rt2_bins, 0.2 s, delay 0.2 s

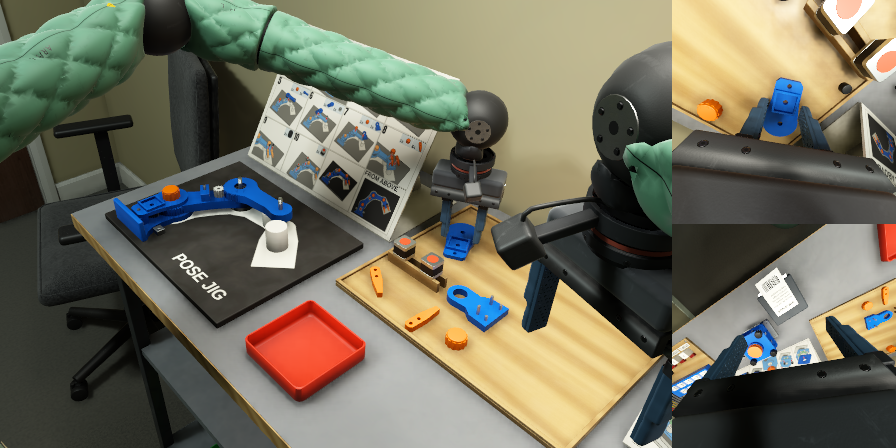R 526 -331 299, 0 0 -100, 32 95 0, 110. L 900 39 43, 0 0 -100, -42 91 0, 44. Base. Camera 160 -435 663, 56 59 -58, 73 -68 1

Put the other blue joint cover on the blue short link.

0 128 128 128 128 128 128 0 128 129 124 128 128 130 154 128 128 128
